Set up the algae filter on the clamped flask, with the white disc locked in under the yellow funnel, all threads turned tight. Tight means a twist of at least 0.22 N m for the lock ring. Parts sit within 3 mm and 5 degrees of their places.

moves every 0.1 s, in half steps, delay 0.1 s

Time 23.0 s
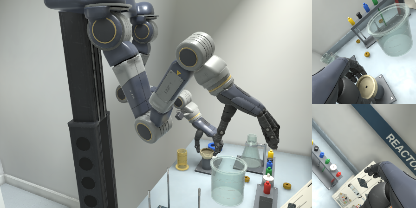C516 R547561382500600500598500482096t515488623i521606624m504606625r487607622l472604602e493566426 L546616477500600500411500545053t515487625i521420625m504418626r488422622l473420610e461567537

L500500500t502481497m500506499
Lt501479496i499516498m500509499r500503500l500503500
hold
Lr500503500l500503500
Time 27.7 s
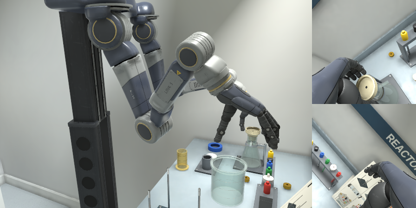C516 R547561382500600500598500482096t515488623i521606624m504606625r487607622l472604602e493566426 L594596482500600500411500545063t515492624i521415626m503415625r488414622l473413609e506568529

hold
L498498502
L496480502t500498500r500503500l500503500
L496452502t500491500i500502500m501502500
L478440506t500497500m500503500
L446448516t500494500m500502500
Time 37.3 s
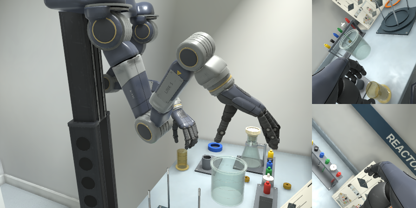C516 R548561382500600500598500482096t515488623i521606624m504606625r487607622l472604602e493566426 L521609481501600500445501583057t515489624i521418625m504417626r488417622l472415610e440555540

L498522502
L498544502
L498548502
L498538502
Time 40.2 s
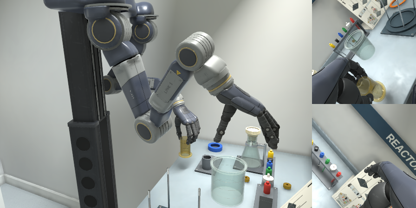C516 R547561382500600500598500482096t515488623i521606624m504606625r487607622l472604602e493566426 L525602482501600499441501581037t515479624i521427625m504427625r488434622l473431610e443557538

L594442502500468500500
L598452502500466500500
L598456502500464500500
R496498502 L596456502498462500500
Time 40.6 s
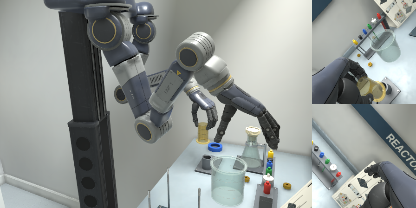C516 R548561382500600500598500482096t515488623i521606624m504606625r487607622l472604602e493566426 L545589482500600500424500565037t515479624i521427625m504427625r488434622l473431610e463567533

L598456502498462500500
L598456500500462500500
L598456500500464498500
L600456502500468498500
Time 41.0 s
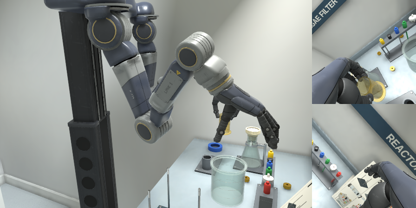C516 R547561382500600500598500482096t515488623i521606624m504606625r487607622l472604602e493566426 L567579482500600500408500540037t515479624i521427625m504427625r488434622l473431610e491571532

L600456502500476500500
L592464502498482500500
L564494500498490498500e554478498
L536520502
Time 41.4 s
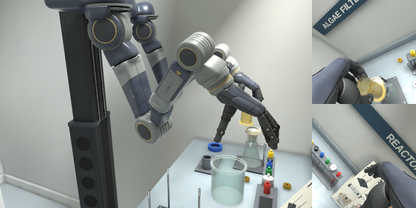C516 R548561382500600500598500482096t515488623i521606624m504606625r487607622l472604602e493566426 L589571482500600500402500522037t515479624i521427625m504427625r488434622l473431610e515565529

L512520502500500498500
hold
hold
hold
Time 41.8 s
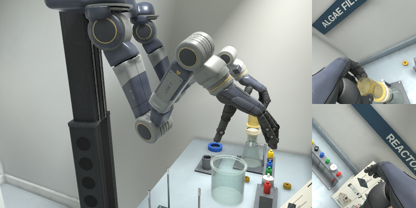C516 R547560382500600500598500482096t515488623i521606624m504606625r487607622l472604602e493566426 L594574482500600500402500520037t515479624i521427625m504427625r488434622l473431610e517564530

L498510500
L498518500
L498520500
L498516500
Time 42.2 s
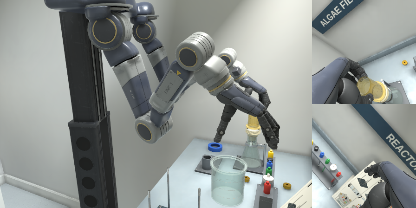C516 R547561382500600500598500482096t515488623i521606624m504606625r487607622l472604602e493566426 L594576482500600500402500520037t515479624i521427625m504427625r488434622l473431610e516565530

L498508502
hold
hold
hold
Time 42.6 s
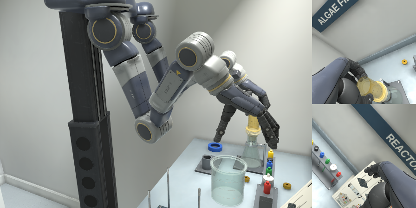C516 R547561382500600500598500482096t515488623i521606624m504606625r487607622l472604602e493566426 L594578482501600499402501520037t515479624i521427625m504427625r488434622l473431610e514565530

hold
Rm500499500
Ri498500500m500485500r500492501l500499501
Ri496500500m500453485r500462496l502480507
Ri495500500m501445465r502437471l505448498
Rm502458453r502446450l507437471
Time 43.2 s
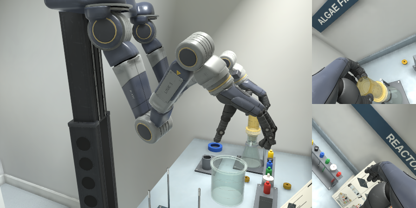C516 R547561382500600500598500482086t515488623i518605624m504573619r487581621l473592607e493566426 L594578482501600499402501520037t515479624i521427625m504427625r488434622l473431610e514565530

Ri498500500m502482464r502473451l505458452
Rr501495472l502487461
Rl500500482
Rr500500497
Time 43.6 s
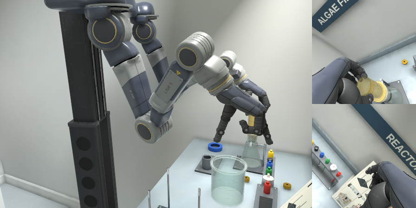C516 R547561382500600500598500482072t515488623i516605624m506544575r490540568l478539563e493566426 L594578482501600499402501520037t515479624i521427625m504427625r488434622l473431610e514565530

R502498500498500496500t500508501i500492501m500500499l501500498 Lt500492498i500505499m500503499
R510494500496502488500t500512501i500489501 Lt500499500i500501500m500501500
R518490504494502480500t500513501i500488501 Lt500501500i500498500m500498500r500498500l500498500
R524488510492502472500t500513500i500487500 L498498500t500502500i500497500m500497500r500497500l500497500
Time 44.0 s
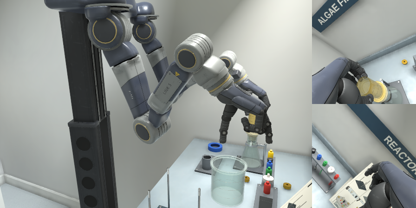C516 R549560382506600498598494481058t515497624i516596625m506544574r490540566l479539560e492566426 L594578482501600500402501520039t515480624i521427625m504426625r488434622l473431610e514565530

R526484518492500468500t500513500i500486500 L498482502t500501500i500499500m500499500r500498500l500498500
R526482526494498466500t500513500i500488500 L498452502t500502500i500498500m500498500r500498500l500498500
R524482536498496466500t500507500i500495500 L488442516500496500500t500510500i500490500m500490500r500487500l500484500
R522484546502494466500t501519498i501483498m500500498r500501498l500500498 L470454538500490500500t500518500i500481500m500482500r500478500l499476497
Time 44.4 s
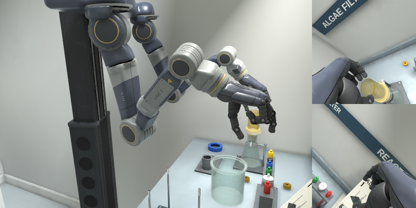C516 R557556386529595493594470482035t515512624i516580625m506544574r490540566l479539560e481570429 L594572482501600499402501520043t515482624i521424625m504424625r488430622l472428610e517564530

R520486558506490468500t500499500i500499500m500499500r500501500l500500499 L458486558500482500500t500518500i500482500m500482500r500479500l500479496
R516486568510488470500t501513498i501485498m500500499r500501499l500500499 L450526570500474500500m500489500r500484499
R512488574514488472500t499494501i499507501m500500501r500500501l500500501 L448552572500470502500
R510490578516488474500 L450560568500466502500
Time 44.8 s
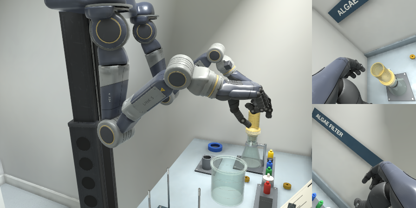C516 R562553399550586501586450487019t516522624i516569624m506543573r490541565l479539559e464571430 L585573495501600499400501504081t515501624i521405625m504405626r488406622l472403606e509567532

R508492578520486476500 L454558566502464500500
R504494578524486478500 L456558562502464500500
R502494576526488480500 L458562560500464500500
R498494574528488484500 L458568556500464500500
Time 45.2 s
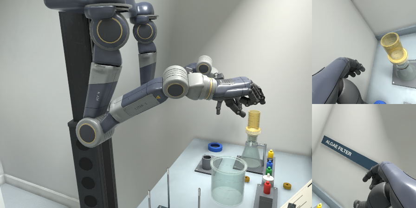C516 R564551417563575520577438486030t515516625i515578625m506543574r490540566l478539560e448569427 L575586509500600499403500477083t515502624i521404625m504404626r488404621l472403606e488571532

R496496572528488486500 L462576550502464500500
R496496570530490486500 L468586544502466500500
R498498558528492490500 L476594534500472500500
R498498544520494494500 L482596524500478500500
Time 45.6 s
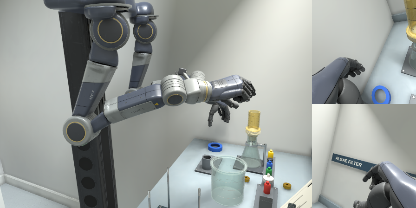C516 R564550433568561540572435477030t515516625i515578625m506543574r490540566l478539560e440566424 L568603520500600500412500453083t515502624i521404625m504404626r488404621l472403606e472570531

R498498528512496496500 L488586516500484500500
R498500512506498498500 L492566508
L496540502
L498516500
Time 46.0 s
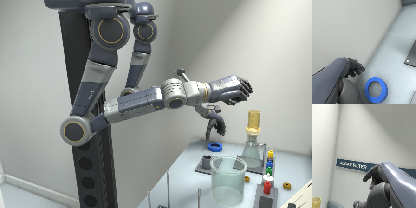C516 R564550439568556546571435474030t515516625i515578625m506543574r490540566l478539560e438565422 L566620523500600500417500445083t515502624i521404625m504404626r488404621l472403606e467569530

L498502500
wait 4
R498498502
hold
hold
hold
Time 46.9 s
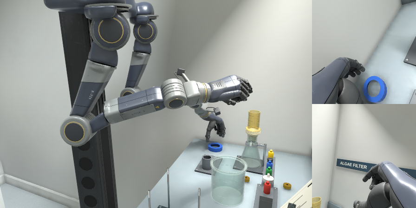C516 R564550439568556546571435474030t515516625i515578625m506543574r490540566l478539560e438565422 L566622522500600500417500445083t515502624i521404625m504404626r488404621l472403606e467569530

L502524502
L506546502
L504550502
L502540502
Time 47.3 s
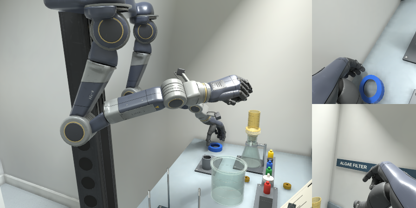C516 R564549439568556546571435474030t515516625i515578625m506543574r490540566l478539560e438565422 L567628523500600500417500445083t515502624i521404625m504404626r488404621l472403606e468569530

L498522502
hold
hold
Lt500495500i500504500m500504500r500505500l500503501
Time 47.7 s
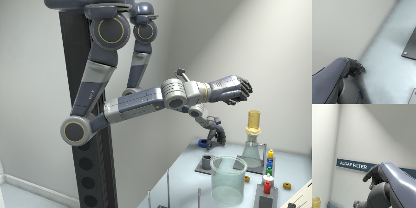C516 R564550439568556546571435474030t515516625i515578625m506543574r490540566l478539560e438565422 L567632523500600500417500445083t515502624i521404625m504404626r488404621l472403606e469569530

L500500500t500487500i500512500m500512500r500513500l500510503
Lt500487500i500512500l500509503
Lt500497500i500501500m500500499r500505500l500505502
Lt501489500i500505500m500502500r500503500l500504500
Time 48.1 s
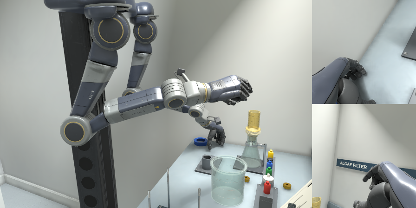C516 R564550439568556546571435474030t515516625i515578625m506543574r490540566l478539560e438565422 L567632523500600500417500445060t515490624i521415625m504415626r488416621l472412609e469569530

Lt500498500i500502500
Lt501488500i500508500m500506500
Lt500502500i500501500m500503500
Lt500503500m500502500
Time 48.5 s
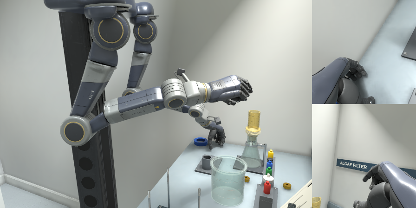C516 R564550439568556546571435474030t515516625i515578625m506543574r490540566l478539560e438565422 L567632523500600500417500445050t515483624i521419626m504417625r488417621l472415609e469569530

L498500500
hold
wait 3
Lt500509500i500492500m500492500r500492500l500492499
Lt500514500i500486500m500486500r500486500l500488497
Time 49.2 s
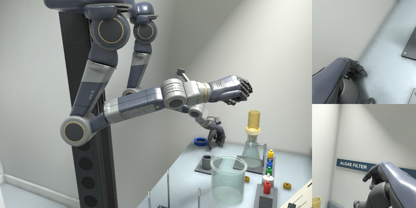C516 R564550439568556546571435474030t515516625i515578625m506543574r490540566l478539560e438565422 L567633523500600500417500445055t515488624i521418625m504418625r488417621l472415609e469569530

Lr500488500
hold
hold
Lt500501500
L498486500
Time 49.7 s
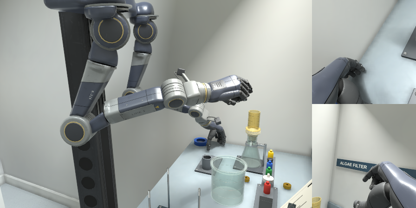C516 R564550439568556546571435474030t515516625i515578625m506543574r490540566l478539560e438565422 L567633523500600500417500445083t515502624i521404626m504404625r488404622l472403606e469569530

L498462500
L498448500
L498450500
L498464500
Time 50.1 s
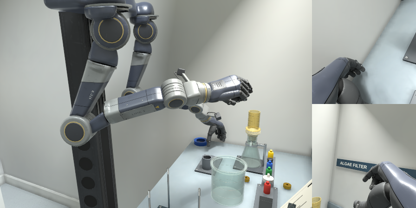C516 R564550439568556546571435474030t515516625i515578625m506543574r490540566l478539560e438565422 L567626523500600500417500445083t515502624i521404625m504404625r488404621l472403606e468569530

L498484500
hold
hold
L490500512500484500500
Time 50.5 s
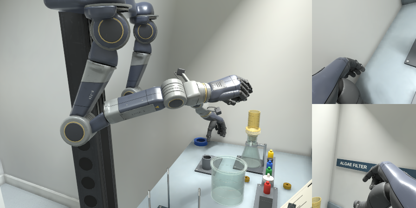C516 R564550439568556546571435474030t515516625i515578625m506543574r490540566l478539560e438565422 L567621523500600500417500445083t515502624i521404625m504404625r488404621l472403606e468569530

L482502520500468500500
L482502522500462500500
L484502518500462500500
L486502516500462500500
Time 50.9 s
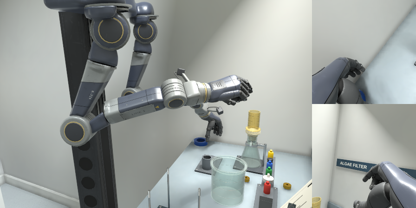C516 R564550439568556546571435474030t515516625i515578625m506543574r490540566l478539560e438565422 L564622526500600500429500430083t515502624i521404625m504404625r488404621l472403606e469569530

L486502516502462500500
L486500514502462500500
L486500514500462500500
L486502514500462500500
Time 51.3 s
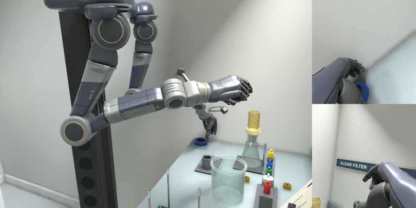C516 R564550439568556546571435474030t515516625i515578625m506543574r490540566l478539560e438565422 L561622529501600500452501412083t515502624i521404625m504404625r488404621l472403606e473570531

L486502516500462500500
L486502516500462502500
L486500516500462502500
L484500518500462500500
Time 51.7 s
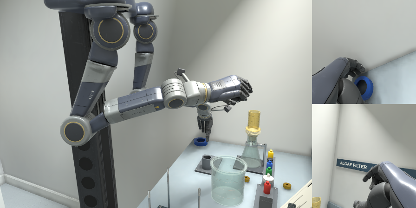C516 R564550439568556546571435474030t515516625i515578625m506543574r490540566l478539560e438565422 L559623533500600500479500402083t515502624i521404625m504404625r488404621l472403606e478571531

L480504522500466500500
L474516530500476500500
L472530532500486500500
L480540520
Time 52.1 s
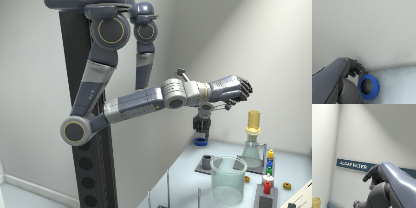C516 R564550439568556546571435474030t515516625i515578625m506543574r490540566l478539560e438565422 L555625538500600500504500400083t515502624i521404625m504404625r488404621l472403606e480571531

L492542508
L498526502
hold
hold
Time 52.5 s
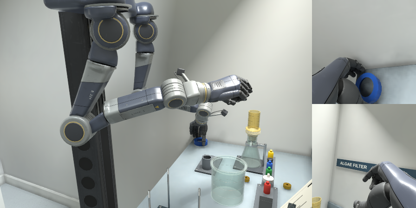C516 R564549439568556546571435474030t515516625i515578625m506543574r490540566l478539560e438565422 L552632540500600500506500400083t515502624i521404625m504404625r488404621l472403606e478571531

Lt500496500i500504500m500504500r500504500l500512503
L498500500t500488500i500512500m500512500r500512500
Lt500488500m500512500r500512500
Lt500499500i500499500m500500499r500505500l500499501
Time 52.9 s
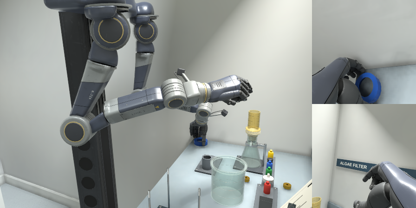C516 R564549439568556546571435474030t515516625i515578625m506543574r490540566l478539560e438565422 L552632540500600501506501400074t515498625i521409626m504409625r488409622l472413608e478571531

Lt500493500i500502500m500500499r500502500l500499500
Lt501482499i500508500m500503499
Lt501473497i499515499m500508500r500502500l501502500
hold
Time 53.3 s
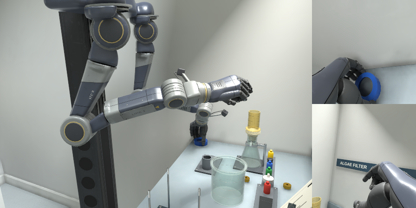C516 R564550439568556546571435474030t515516625i515578625m506543574r490540566l478539560e438565422 L553633540500600500506500400064t515491625i521413626m504412625r488415622l472414609e478571531

Lt501475496i499517499m501511499r500504500l500504500
hold
Lm501511499
Lr500503500
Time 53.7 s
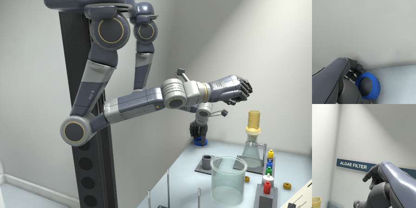C516 R564550439568556546571435474030t515516625i515578625m506543574r490540566l478539560e438565422 L552633540500600501506501400062t515490624i521413626m504412625r488418622l472418609e478571531

L498500500
hold
hold
R496500514510498498500 L498468500498504500500
R496500530520496496500 L500434498498510500500
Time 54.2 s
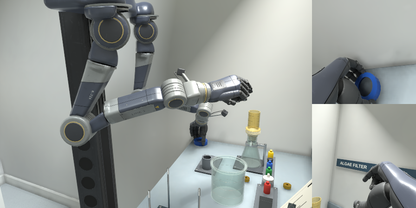C516 R564550439568556546571435474030t515516625i515578625m506543574r490540566l478539560e438565422 L552633540500600501506501400062t515490624i521414626m504413625r487419622l472418609e478571531

R496502542528496494500 L502412496500522500500
R496504548534498496500 L504404492502532500500
R498508550536498498500 L508408486500536500500
R502510546536500498500 L510416484500538500500
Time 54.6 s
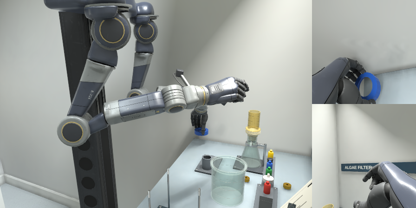C516 R564550447569544558570439463030t515516625i515578625m506543574r490540566l478539560e436564420 L553615539500600500490500400062t515490624i521414626m504413625r487419622l472418609e474570530

R504516544536502500500 L514424480500538500500
R506522540538504502500 L516432476500538500500
R510530536536506504500 L520436472500538500500
R512536534534508506500 L522440468500538500500
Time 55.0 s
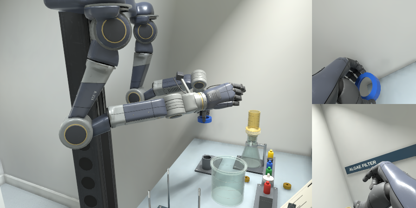C516 R565553457570526567569452446030t515516625i515578625m506543574r490540566l478539560e438565416 L556598535500600500463500407062t515490624i521414626m504413625r487419622l472418609e474570531

R514544532534512508500 L526444462500538500500
R516554532532514508500 L530448458500538500500
R520564530530516510500 L532452454500538500500
R520572530528518514500 L536454448498538498500
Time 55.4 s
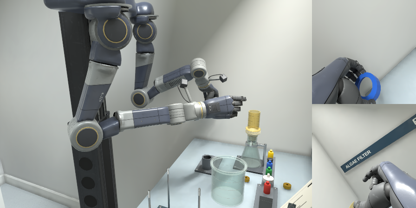C516 R569562464574512566566471431030t515516625i515578625m506543574r490540566l478539560e444567416 L562586527500600500437500422062t515490624i521414626m504413625r487419622l472418609e481571532

R522584530524522516500 L544456438498538500500
R522594530520526516500 L550460432500536500500e586492506
R520598530514528518500 L554464424500528500500
R518596530508528518500 L558466418500520500500
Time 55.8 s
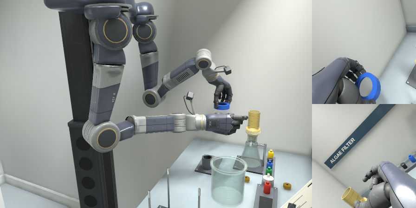C516 R574580471583509555555493417030t515516625i515578625m506543574r490540566l478539560e456570421 L572577513500600500418500443062t515490624i521414626m504413625r487419622l472418609e496570533

R514578524502522514500 L560466414
R508556516498516508500 L558468414498504498500
R502528506498508504500 L558470416
R498506500498502502500 L554476420
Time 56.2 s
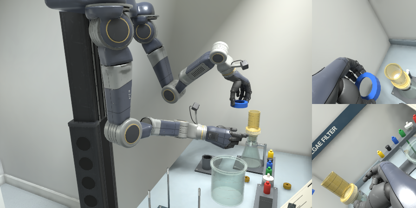C516 R578598476590516540541500409030t515516625i515578625m506543574r490540566l478539560e470571427 L586570495500600501413500451062t515490624i521414626m504413625r487419622l472418609e518564528

L536502444
L518526470
L506522490
L500508500
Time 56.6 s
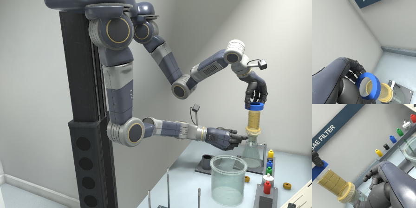C516 R578599475590517539540500408030t515516625i515578625m506543574r490540566l478539560e471571428 L594570482500600500413500451062t515490624i521414626m504413625r487419622l472418609e527558521

hold
R498500500
R500500500 L498500500t500475497i500515499r501503500
R514504506 L496514496t500478497i500513499m500509499r501502500
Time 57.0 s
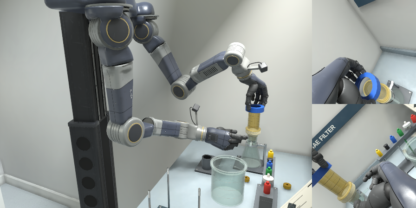C516 R578599476590517539540500408030t515516625i515578625m506543574r490540566l478539560e471571428 L595571482500600500413500451062t515490624i521414626m504413625r487419622l472418609e527558522

R528506512500502500500 L494528496500498500500t499480498
R522504510 L496532498500496500500t499481498i499511499m500508499
L498530500500492500500
L498526498500482500500t500482498i499510500m500507499
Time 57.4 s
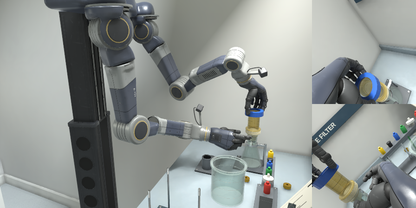C516 R583600477591517539539500408030t515516625i515578625m506543574r490540566l478539560e476570431 L594576482500600500413500450063t514491624i522414625m504413625r488419622l472418609e525560522

L498524498500472500500
L498524500500466498500i499509500r500501500
R502500502 L498522500500466498500
R516504508 L498520500500466500500t501483499
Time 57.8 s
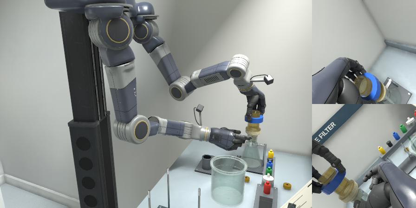C516 R583600477591517539539500408030t515516625i515578625m506543574r490540566l478539560e476570431 L595582482500600500424500434063t514491624i521414626m503413625r488419622l472418609e525559519

R530508514 L498520500500466500500
R534508516500500502500 L500522500500468500500
R530506514 L498524502500470500500m501506499
R524504512 L498522500500476500500
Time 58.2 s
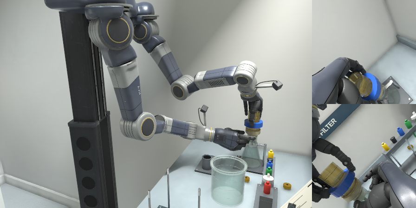C516 R588602480591517538539500408030t515516625i515578625m506543574r490540566l478539560e481569434 L595587482500600500444500417063t515492624i521414626m503413625r488419622l472418609e527557514

R518502510 L498518500500484500500
R510500504 L498510500500492500500
hold
hold
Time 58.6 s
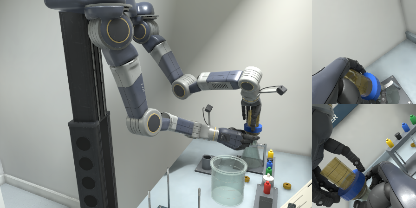C516 R592602481591518538539500408030t515516625i515578625m506543574r490540566l478539560e486568437 L595591482500600500455500411063t515491624i521414626m504413625r488419622l472418609e527556512

Rt500507500i500496500
R506500502i500488500
Rt500507500 L498500500
Rt500503499i500499499
